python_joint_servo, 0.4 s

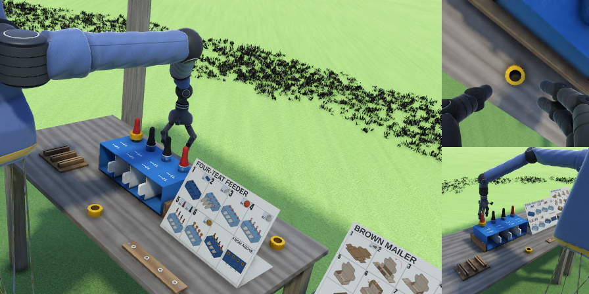R joints 92 14 -126 63 -59 17 30, 947 -135 143, -1 0 -100, -38 92 0, 74, tips 0 -49 177, 15 48 179, -15 48 179. Torso joints 881. Base. Camera -664 -1280 1093, 79 45 -43, 55 -83 14
arm.servo_j([1.607, 0.250, -2.196, 1.101, -1.025, 0.299, 0.529])
arm.gripper.move(0.074)
arm.move_thumb(0.000, -0.049, 0.177)
arm.move_index(0.015, 0.048, 0.179)
arm.move_middle(-0.015, 0.048, 0.179)
torso.move(0.881)
base.move(0.000, 0.000, 0.000)

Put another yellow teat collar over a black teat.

arm.servo_j([1.512, 0.238, -2.163, 1.017, -1.008, 0.253, 0.450])
arm.gripper.move(0.075)
arm.move_index(0.015, 0.048, 0.178)
torso.move(0.884)
